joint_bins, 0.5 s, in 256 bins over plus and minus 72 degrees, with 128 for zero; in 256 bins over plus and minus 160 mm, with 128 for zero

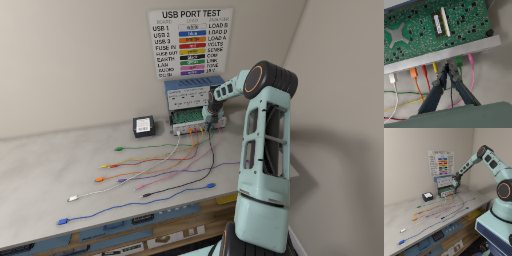R joints 31 55 26 81 -28 33 3, 681 -150 907, 31 0 -95, 1 -100 0, 9. Torso joints 412. Base. Camera 1 115 1555, 72 -18 -67, -24 -97 0

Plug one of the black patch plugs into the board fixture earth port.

126 131 128 123 128 129 127 0 128 128 128 128
